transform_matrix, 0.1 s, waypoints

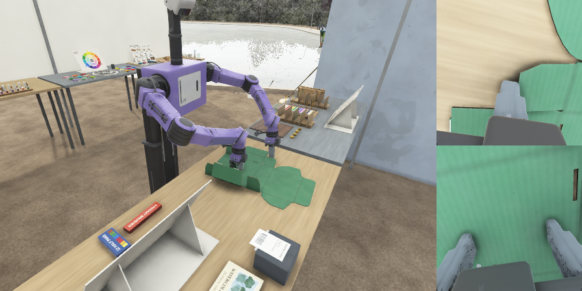R 444 -56 795, 0 0 -100, 1 -100 0, 90. L 554 187 802, 15 -6 -99, -5 -100 5, 0. Base. Camera 833 -1008 1514, -41 77 -48, 88 48 3
right matrix: 1.000 0.008 0.002 0.444 0.008 -1.000 0.002 -0.056 0.002 -0.002 -1.000 0.795; gripper: 0.090
left matrix: 0.988 -0.047 0.147 0.554 -0.038 -0.997 -0.060 0.187 0.149 0.054 -0.987 0.802; gripper: 0.000
base: 0.000 0.000 0.000

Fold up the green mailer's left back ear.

right matrix: 1.000 0.012 0.000 0.444 0.012 -1.000 0.002 -0.056 0.000 -0.002 -1.000 0.783
left matrix: 0.965 -0.030 0.260 0.554 0.009 -0.989 -0.149 0.182 0.261 0.147 -0.954 0.812
